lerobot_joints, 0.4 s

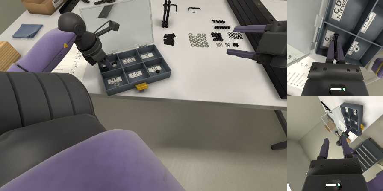R joints 68 6 -38 87 -100 72 -94, 421 121 220, 6 90 -43, -44 -36 -82, 34. L joints -29 48 53 111 -113 87 -18, 248 425 33, 34 -3 -94, -8 -100 0, 7. Torso joints 258. Camera 108 56 404, 34 41 -85, 76 -65 0
{"right_j1.pos": 68.2, "right_j2.pos": 6.0, "right_j3.pos": -37.6, "right_j4.pos": 86.8, "right_j5.pos": -99.6, "right_j6.pos": 72.2, "right_j7.pos": -94.1, "right_grip.pos": 49, "left_j1.pos": -29.2, "left_j2.pos": 47.8, "left_j3.pos": 52.6, "left_j4.pos": 111.2, "left_j5.pos": -112.5, "left_j6.pos": 87.3, "left_j7.pos": -17.8, "left_grip.pos": 10, "t1.pos": 257.6}

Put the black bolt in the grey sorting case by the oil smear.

{"right_j1.pos": 68.2, "right_j2.pos": 6.0, "right_j3.pos": -37.6, "right_j4.pos": 86.8, "right_j5.pos": -99.6, "right_j6.pos": 72.2, "right_j7.pos": -94.2, "right_grip.pos": 49, "left_j1.pos": -29.1, "left_j2.pos": 47.0, "left_j3.pos": 50.5, "left_j4.pos": 109.9, "left_j5.pos": -113.7, "left_j6.pos": 84.9, "left_j7.pos": -18.8, "left_grip.pos": 1, "t1.pos": 257.7}
